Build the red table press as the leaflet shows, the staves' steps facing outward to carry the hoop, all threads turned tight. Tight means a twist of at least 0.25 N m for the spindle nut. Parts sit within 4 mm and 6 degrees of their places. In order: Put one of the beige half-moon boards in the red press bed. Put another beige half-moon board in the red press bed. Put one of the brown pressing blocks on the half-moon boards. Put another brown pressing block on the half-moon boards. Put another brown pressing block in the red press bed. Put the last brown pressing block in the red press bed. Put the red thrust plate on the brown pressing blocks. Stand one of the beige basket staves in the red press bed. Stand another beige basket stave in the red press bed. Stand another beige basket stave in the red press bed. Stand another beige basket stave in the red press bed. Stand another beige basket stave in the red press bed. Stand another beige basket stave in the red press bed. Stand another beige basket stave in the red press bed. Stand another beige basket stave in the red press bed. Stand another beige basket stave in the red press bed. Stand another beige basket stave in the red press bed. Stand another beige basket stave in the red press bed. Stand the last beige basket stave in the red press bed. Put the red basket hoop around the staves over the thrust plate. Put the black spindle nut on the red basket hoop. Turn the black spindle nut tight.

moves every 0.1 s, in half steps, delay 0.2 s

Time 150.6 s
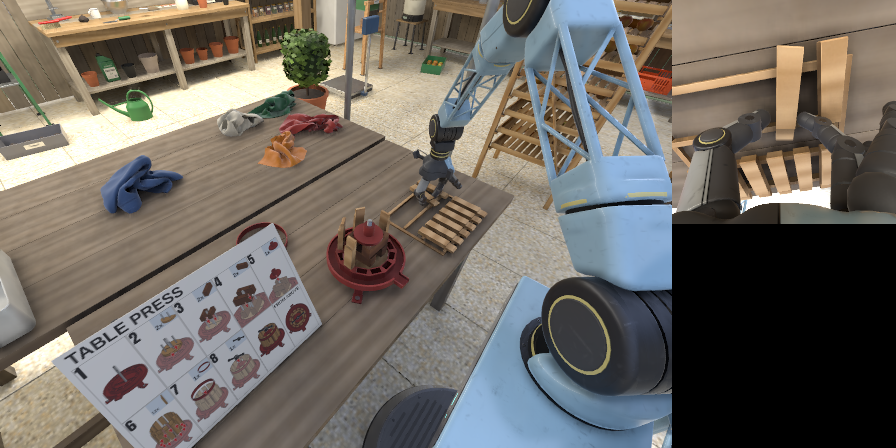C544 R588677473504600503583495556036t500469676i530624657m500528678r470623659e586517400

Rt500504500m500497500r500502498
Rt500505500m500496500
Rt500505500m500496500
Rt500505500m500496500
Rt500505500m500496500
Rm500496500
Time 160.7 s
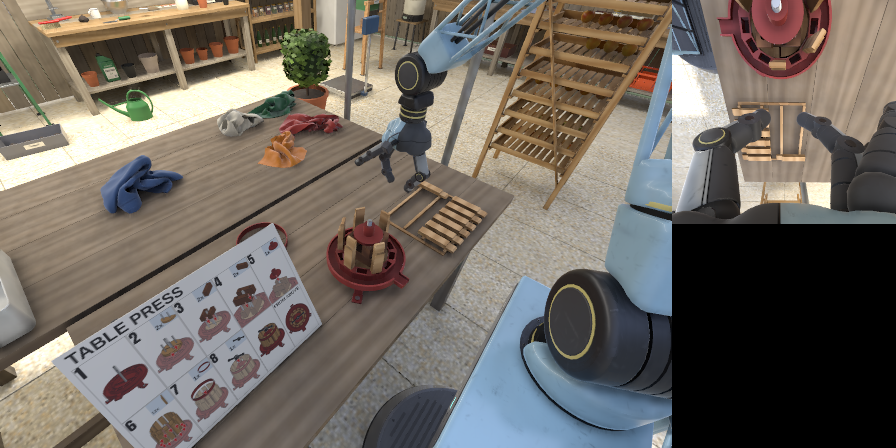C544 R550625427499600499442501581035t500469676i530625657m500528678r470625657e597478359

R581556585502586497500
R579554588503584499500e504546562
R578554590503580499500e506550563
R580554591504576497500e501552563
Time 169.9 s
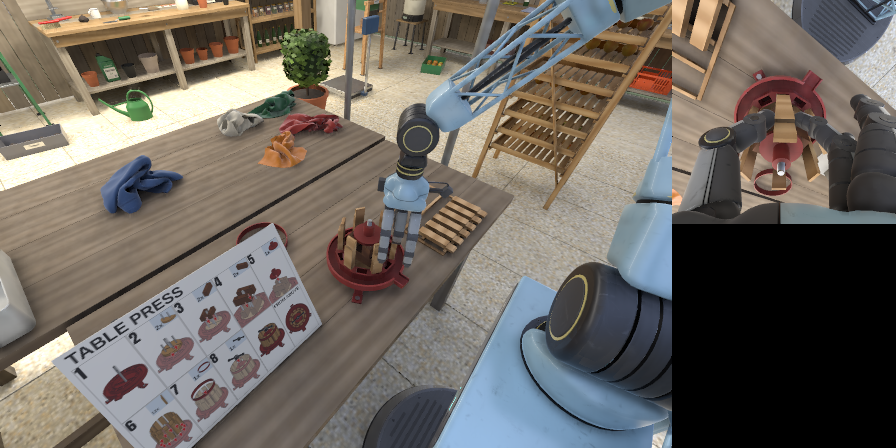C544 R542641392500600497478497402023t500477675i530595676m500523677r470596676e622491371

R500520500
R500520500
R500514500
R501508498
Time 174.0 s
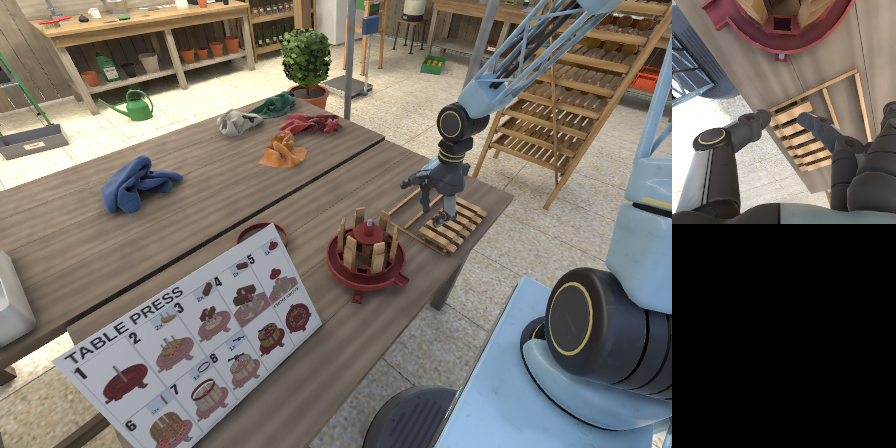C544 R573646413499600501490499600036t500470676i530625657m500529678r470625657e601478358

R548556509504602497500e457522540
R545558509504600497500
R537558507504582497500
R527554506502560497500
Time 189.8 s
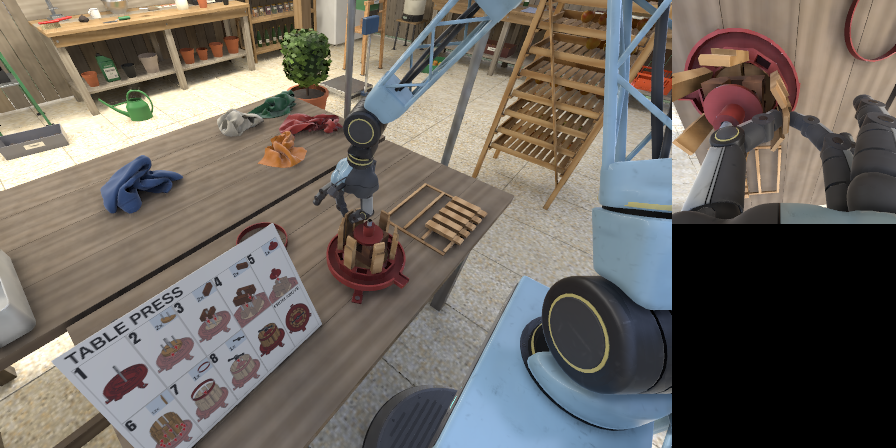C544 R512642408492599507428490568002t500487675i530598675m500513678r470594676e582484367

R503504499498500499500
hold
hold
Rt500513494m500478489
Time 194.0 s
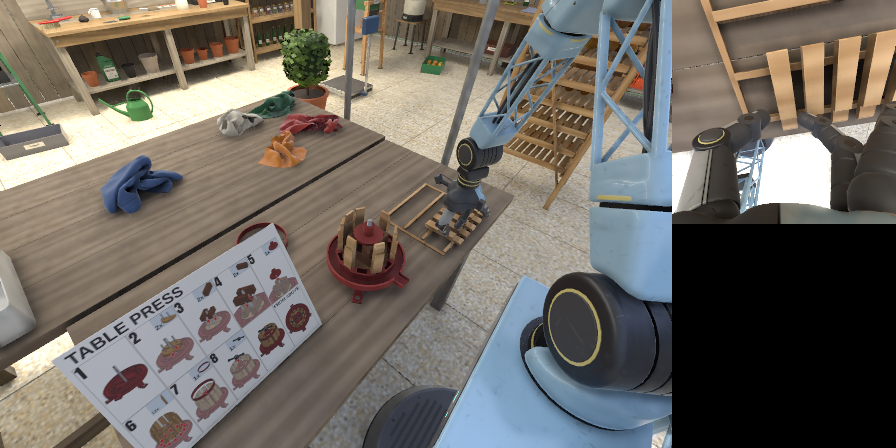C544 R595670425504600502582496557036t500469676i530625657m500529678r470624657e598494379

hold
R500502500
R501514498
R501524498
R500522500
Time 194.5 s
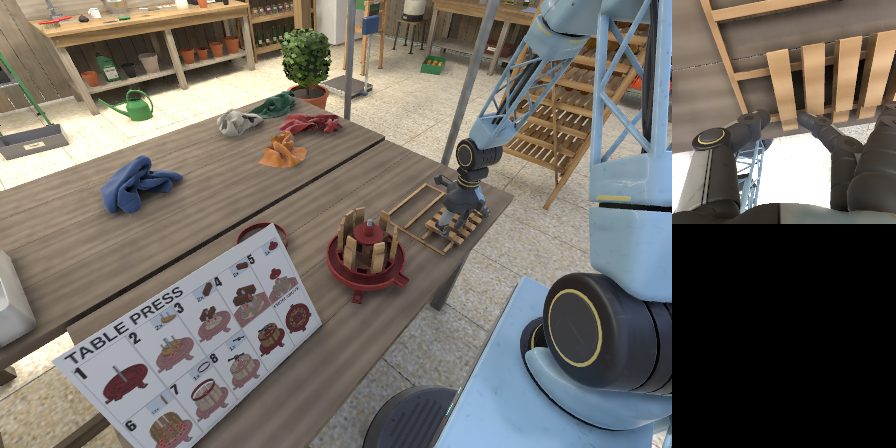C544 R595671425504600503582495557036t500469676i530625657m500529678r470624657e597494380

R498514499
R494506494
R490502490
R489500487
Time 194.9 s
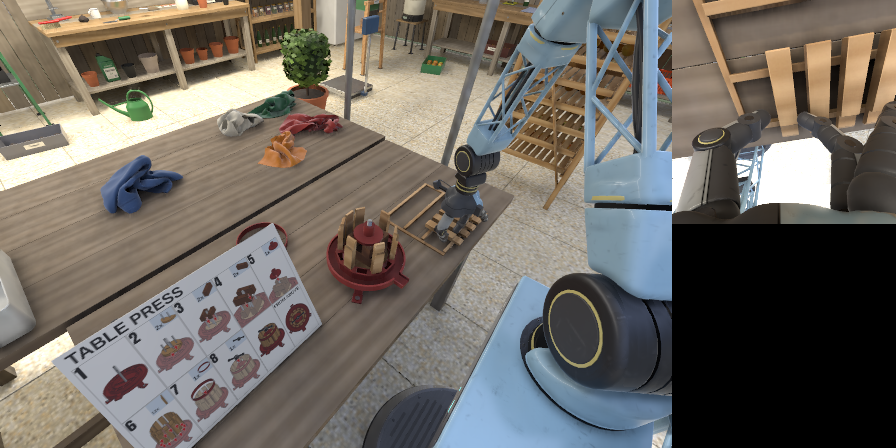C544 R594674424504600502582495557036t500469676i530625657m500529678r470624657e596497383

R489500487
R494504494
R502510501
R503514502
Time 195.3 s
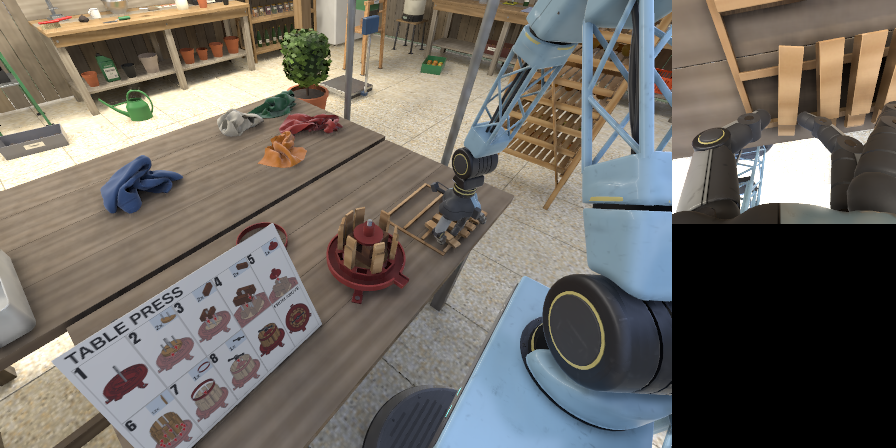C544 R592675422504600503582495557036t500469676i530625657m500529678r470624657e594496383

R503512502
R499506502
R500502500
hold
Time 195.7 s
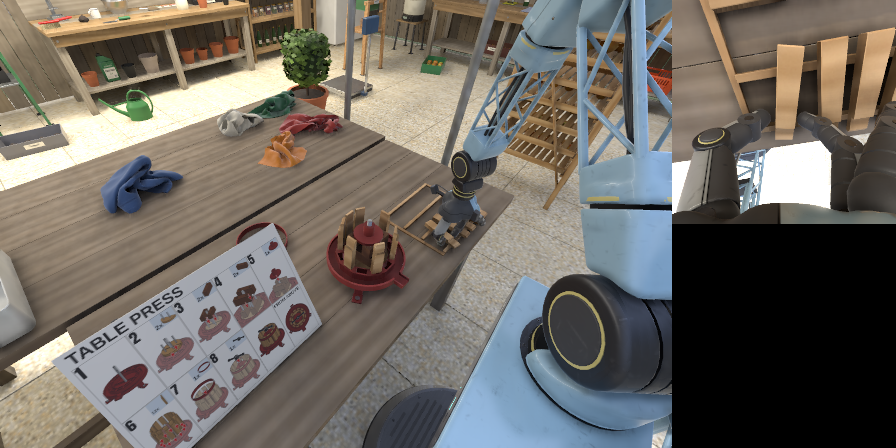C544 R593677423504600502582495557036t500469676i530625657m500529678r470624657e594498384

hold
Rt500501500m500498500
Rt500505500m500495500
hold
Rt500505500m500495500
Rt500505500m500495500
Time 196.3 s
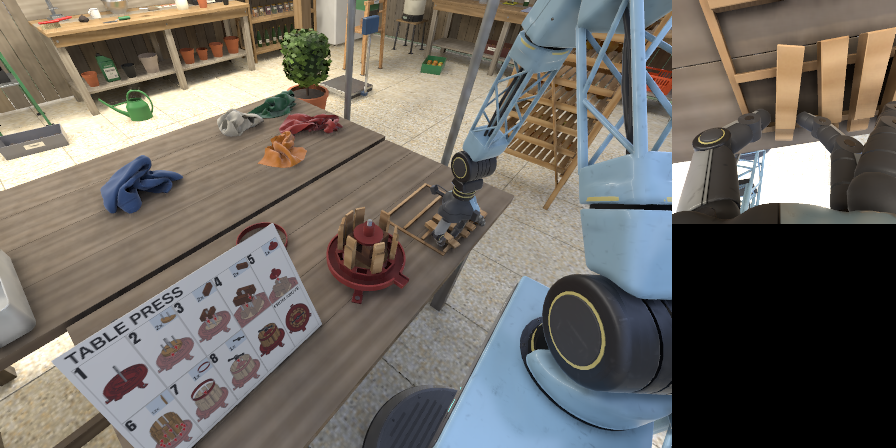C544 R593677422504600503582495557031t500471676i530625657m500526678r470624657e594498385

Rt500505500
R499498502502498501500t500500499m500499500r500499501
R501480507505500503500t500499500i500499501m500499499r500498502
R502460513508502507500i500498502r500497503
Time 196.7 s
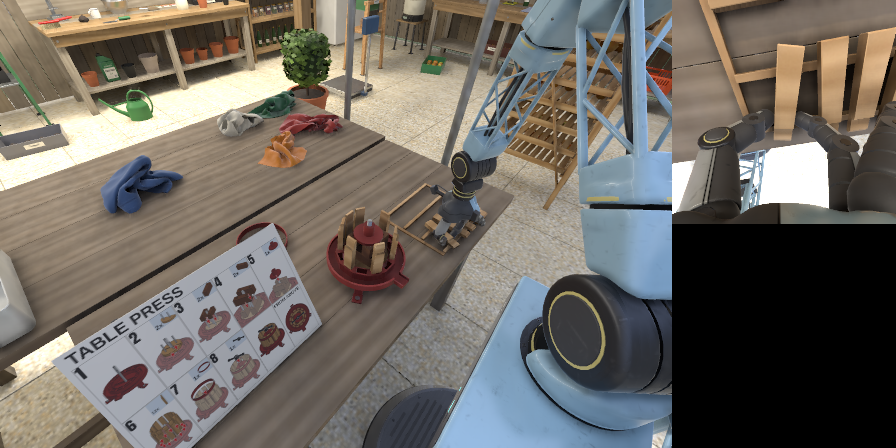C544 R593677423504600503582495557024t500475676i530625657m500523679r470624657e594498384

R498444515513502510500
R490440517515500511500t500501500r500498502
R483442522513498510500
R483446527511500509500
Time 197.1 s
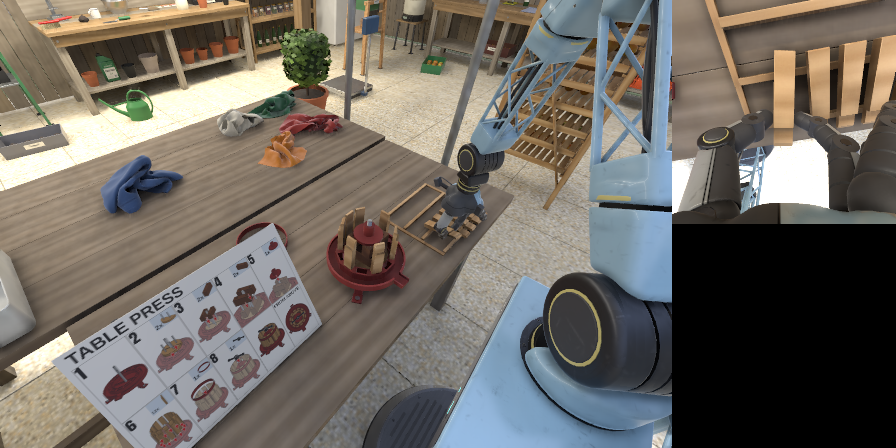C544 R592668426499599510583495556025t500474676i530623659m500523678r470622660e601490375

R485456523e524480470
R487468518500500500500
R494484510488500493500r500500499
R499498502477500485500
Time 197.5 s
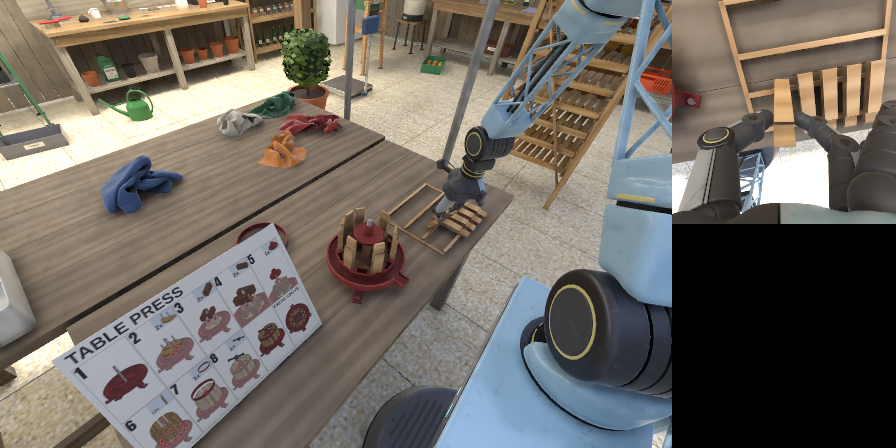C544 R589657431495599516583495556025t500474676i530623659m500523678r470621661e604485369

R501504498470500481500r500499500
R501506498471500479500
R503510499483500486500
R500516500
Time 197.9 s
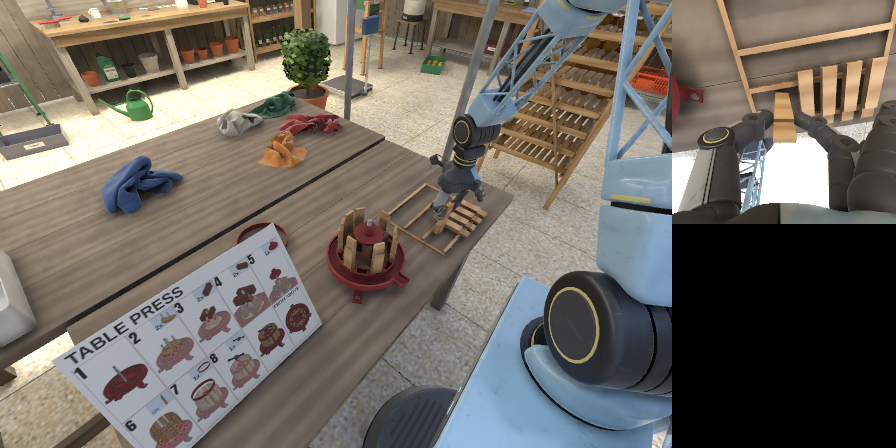C544 R588656431505600499582496557025t500474676i530623659m500523678r470620660e596489374

R501516498498500499500r500501500
R501514498
R500508500
Rr500499501
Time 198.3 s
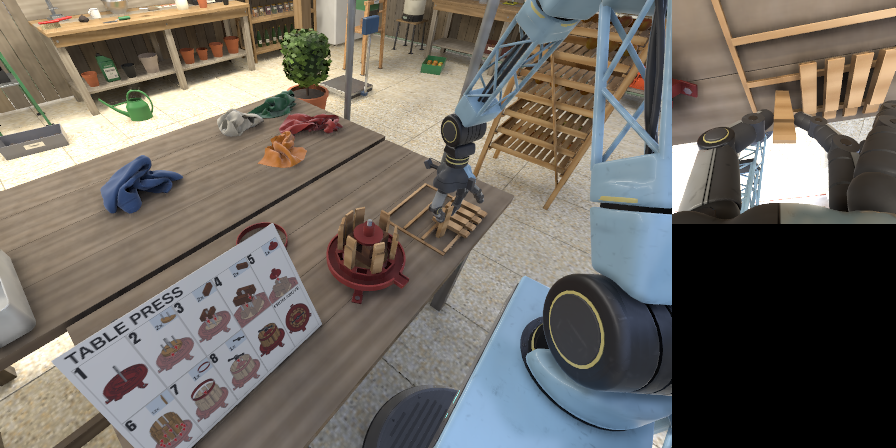C544 R589660431509599494582496557025t500474676i530623659m500523678r470621660e594491377

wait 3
Rt500499500m500499500
Rm500501500r500501500
hold
Rt500499500m500502500
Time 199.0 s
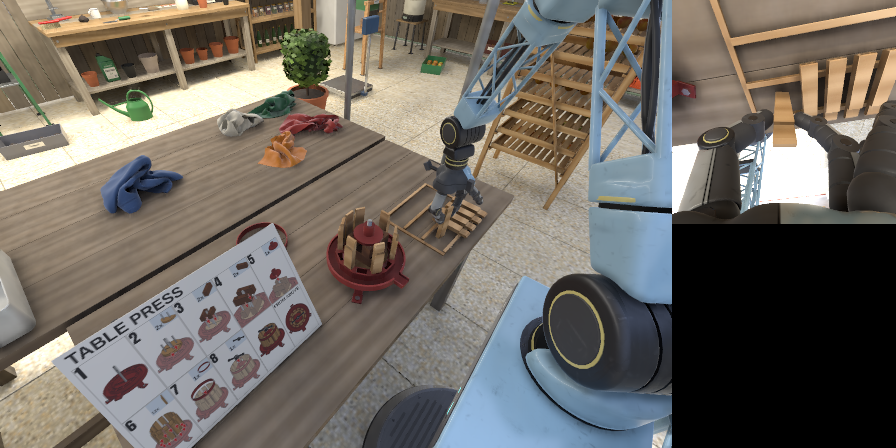C544 R589660430510599494582496557026t500474676i530623659m500523678r470621661e594492377

Rt500498500m500502500
Rt500495500i500501499m500505500r500502498
Rm500505500r500503497
Ri500502498r500505496
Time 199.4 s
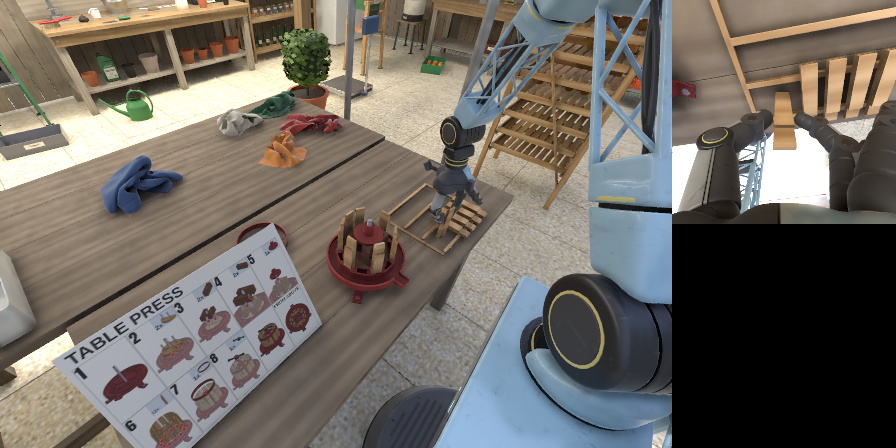C544 R589660430510599494582496557031t500472676i530623659m500526678r470620661e594492377

hold
R500496500500486500500
R499486497502464501500i500503497
R500482496504438500500e523482476
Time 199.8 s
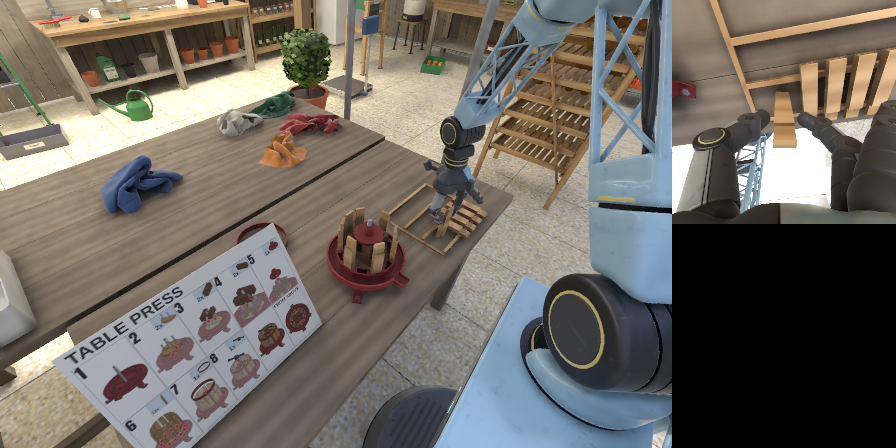C544 R589660431510599494580496560037t500468676i530622659m500529678r470624658e594491377

R504484493506412501500
R505490491507402504500i500504496
R506492494506406506500
R506492494505412507500
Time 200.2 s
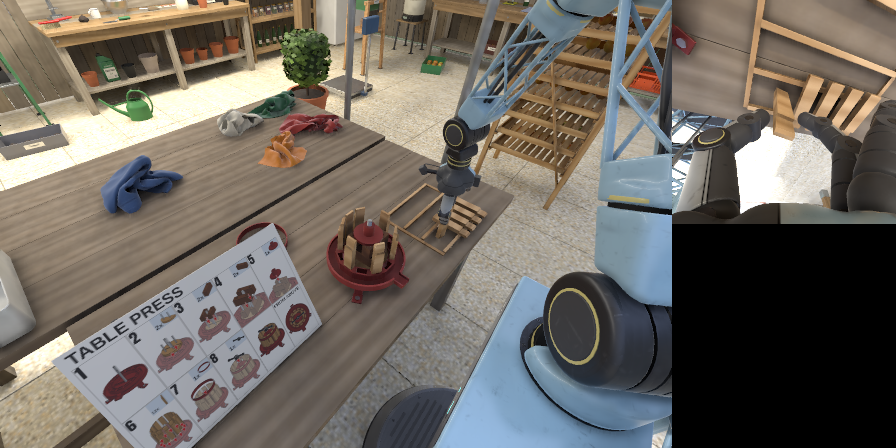C544 R589657430509599505531493595038t500468676i530622660m500529678r470624657e601487372

R505492496503422506500e579500482
R505494496503430506500e582506484
R504496497502436505500
R504496497502444505500
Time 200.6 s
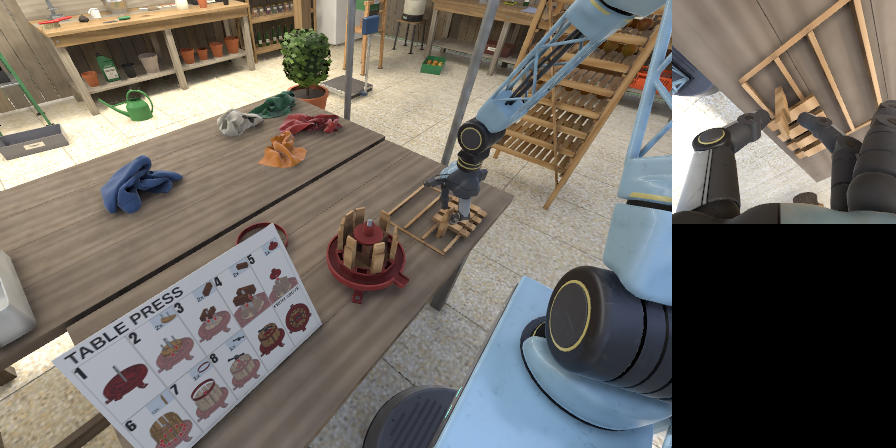C544 R590655429500599511471490595038t500468676i530622659m500529678r470625657e616487368

R504496497500454504500
R504498497500472504500
R500500500
hold
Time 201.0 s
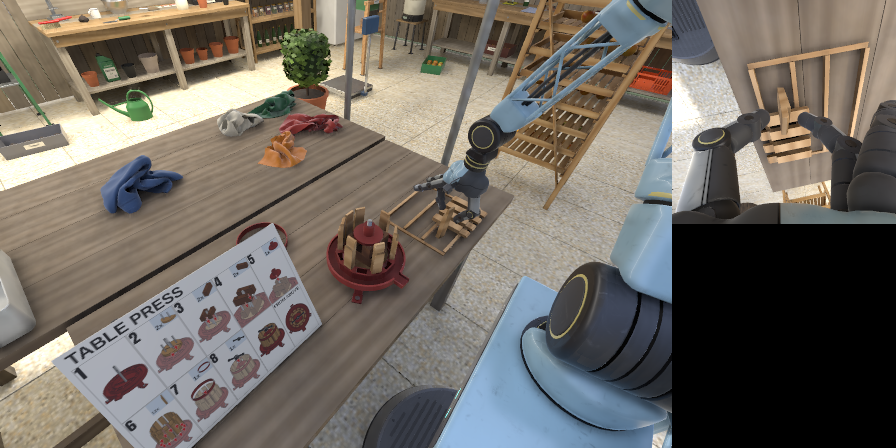C544 R591654428493599510440488579038t500468676i530622659m500529678r470625657e629490366

R498500499500500500500
hold
hold
hold
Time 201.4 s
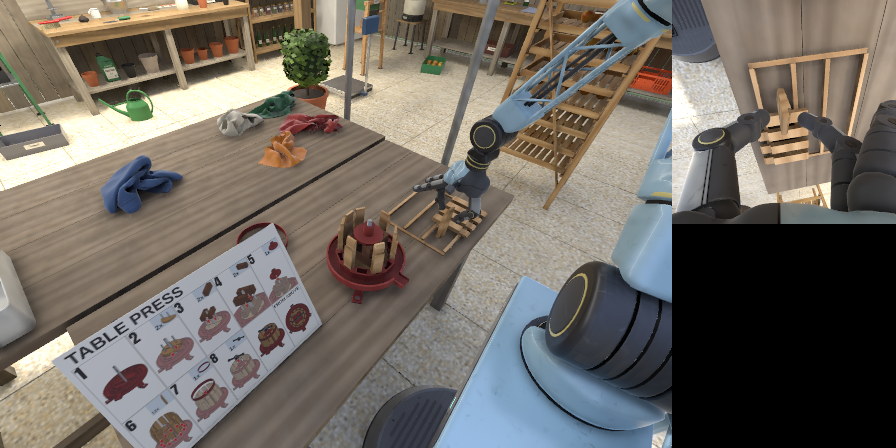C544 R591654428493599510440488579038t500468676i530622659m500529678r470625657e629490366

hold
hold
hold
hold
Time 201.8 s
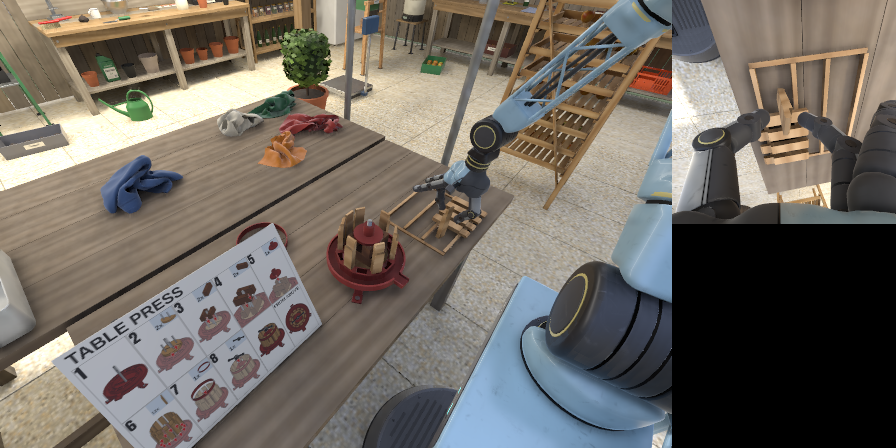C544 R591654428493599510440488579038t500468676i530622659m500529678r470625657e629490366

hold
hold
hold
hold
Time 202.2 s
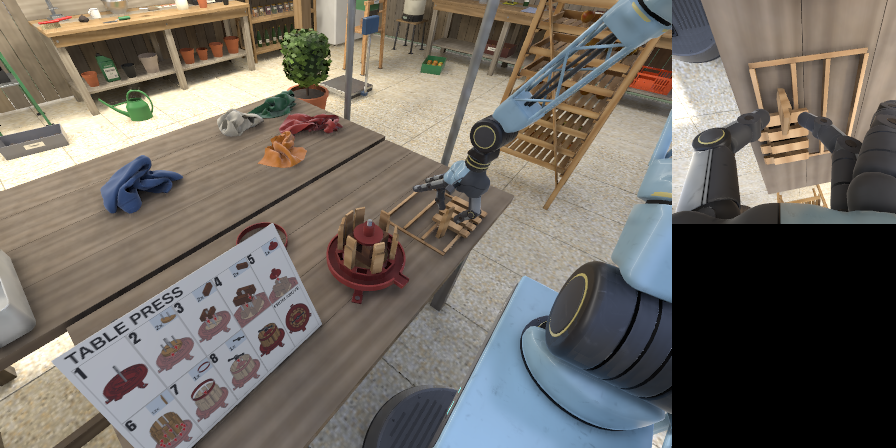C544 R591654428493599510440488579038t500468676i530622659m500529678r470625657e629490366

hold
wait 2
R501498503500502500500t500504500i500503497m500498500
R502498505500504500500t500506500m500495500
hold
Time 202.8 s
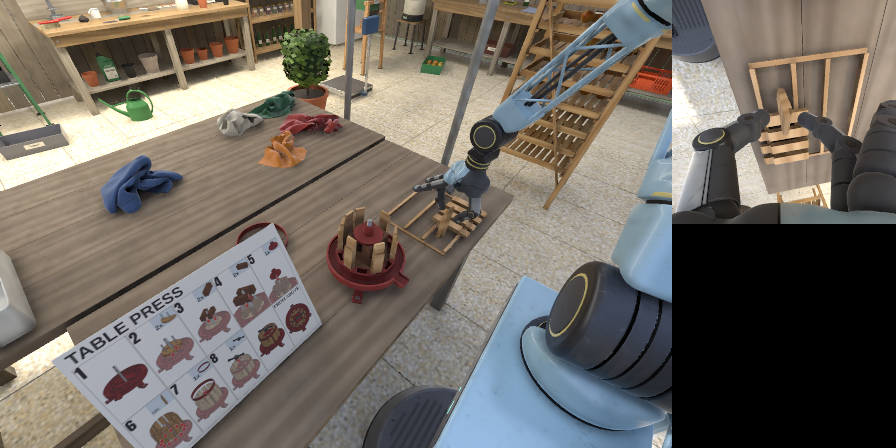C544 R591654429493599510441488580035t500470676i530622660m500528678r470625657e629490366

Rt500506500i500503497m500495500
R500500500t500506500m500495500
Rt500506500m500495500
Rt500506500m500495500
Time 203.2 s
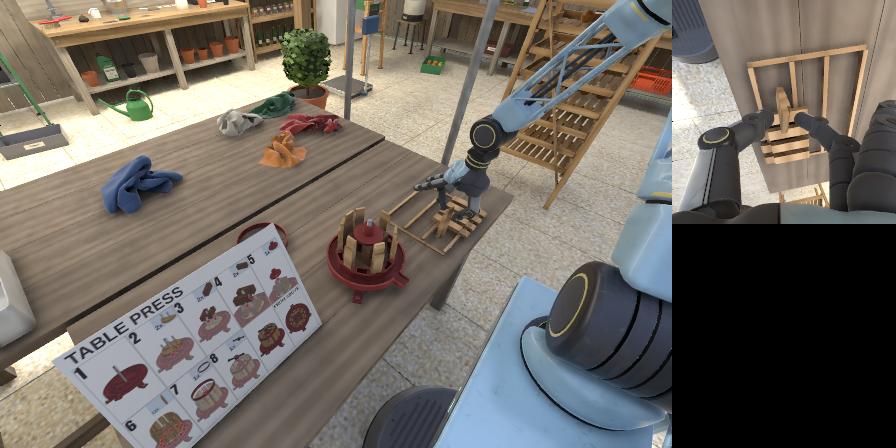C544 R591654429493599510442488580024t500476676i530621660m500523678r470625657e629490366

Rt500506500m500495500
Rt500506500m500495500
Rt500506500m500495500
Rt500506500m500495500
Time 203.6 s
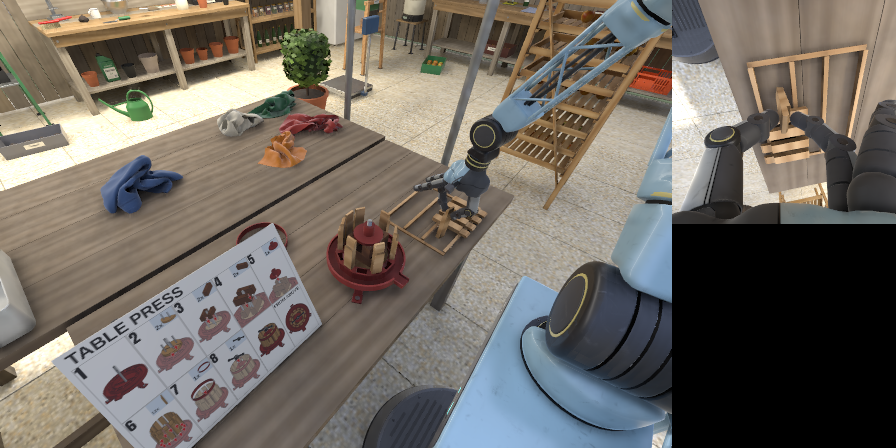C544 R591654429493599510442488580011t500483676i530621661m500517678r470625657e629490366

Rt500506500m500495500
Rt500505497i500503497m500492496r500499501
R500498500t500515492i500500499m500476488r500496504
R500482500t500524486i500497503m500462477r500493506
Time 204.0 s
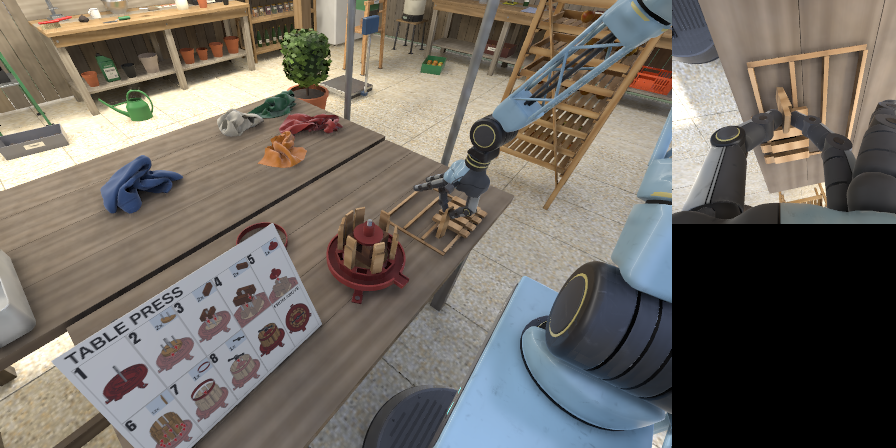C544 R591654429493599510442488580004t500487676i530620661m500514678r470624657e629490366

R495464502t500526485i500494504m500461476r500491507
R474448510498492499500i500494504m500461476r500491507e507486476
R451442523498484499500i500493505r500494504e503492486
R420452536498476499500i500492505r500497502e489504512
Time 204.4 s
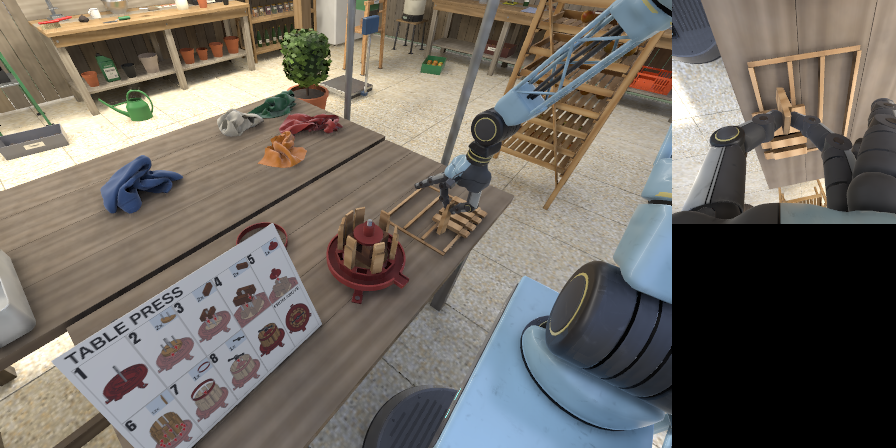C544 R588647430493599510440488579002t500488675i530613666m500514677r470612668e630487362

R396466542497468498500i500492505m500460476e476518539
R382480546497466498500e469528556
R379486544498466499500i500494503r500502498e464532560
R378486537499468497500e456532558
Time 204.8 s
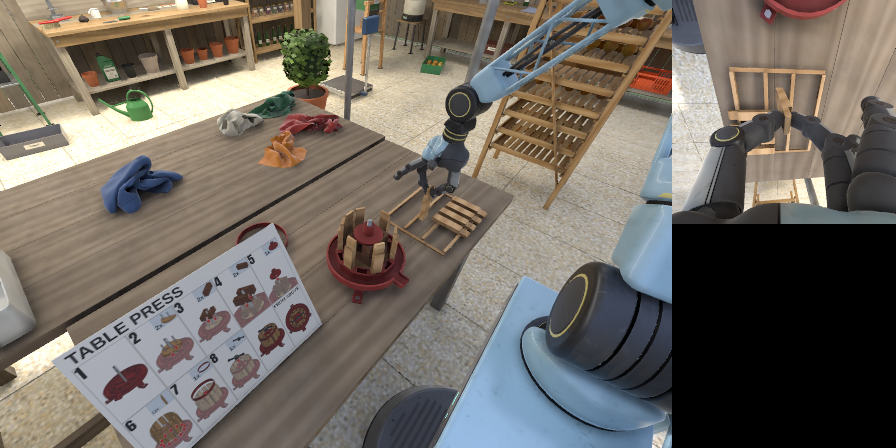C544 R568639438493600506424491564002t500488675i530605672m500514677r470606672e625490368

R378484530499470497500t500525487i500495503e452530553
R375480519500472500500i500495502e448526544
R377476507500476500500e444520535
R378474493500476500500e443514528
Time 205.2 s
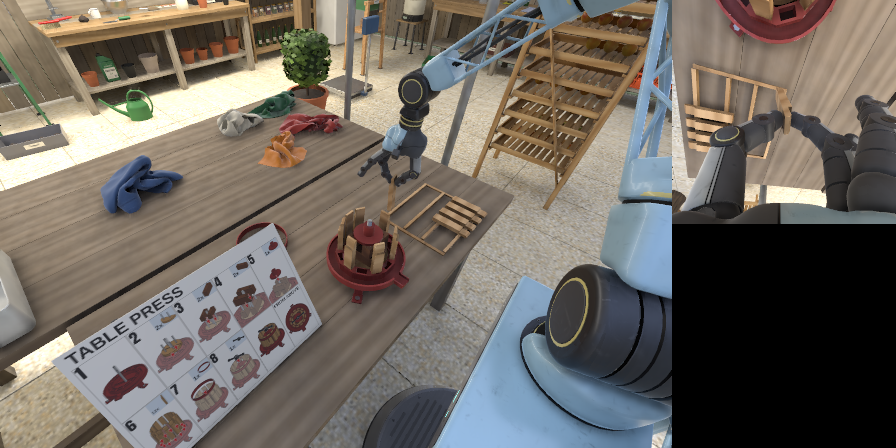C544 R540635445493600503411493545002t500488675i530599675m500514677r470602674e614497380

R377472481502472501500i500498501e443512523
R380474472502464501500e447512521
R385476460502458501500e452514521
R396482439501454503500e461510512
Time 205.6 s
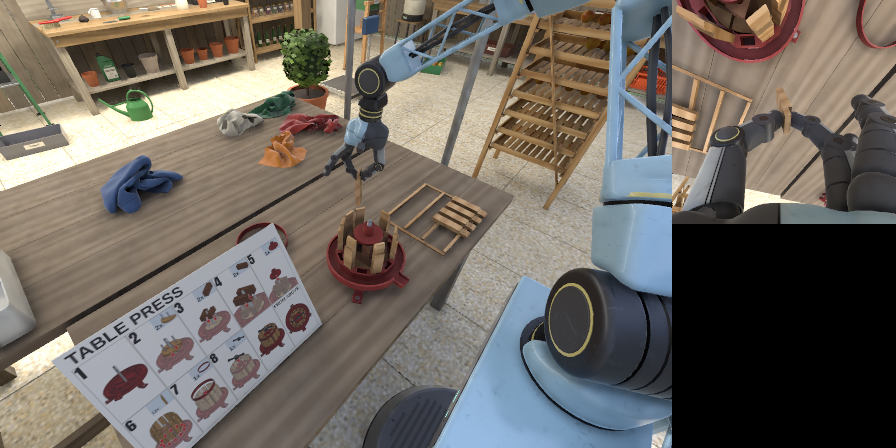C544 R514629441493600502403493524002t500488675i530595676m500513677r470602674e602500386

R415488415500452504500e471502502
R448494393500458504500e488488489
R478500380500466504500e504476477
R503504376500474504500e513468468
